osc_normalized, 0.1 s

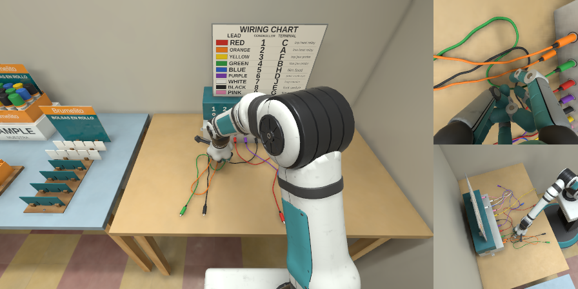R 602 172 879, 24 -3 -97, 21 -97 8, 24, tips 0 24 108, 23 -7 147, 15 19 146, 4 -10 125, 23 9 79. Base. Head 0 45. Camera 24 188 1557, 71 0 -71, 0 -100 0

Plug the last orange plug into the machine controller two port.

[0.000, 0.000, 0.000, 0.000, 0.000, 0.000, 0.60, 0.000, 0.000, 0.000, 0.000, 0.000, 0.000, 0.000, 0.000, 0.000, 0.000, 0.000, 0.000, 0.000, 0.000, 0.000, 0.000, 0.000, 0.000, 0.000, 0.000]
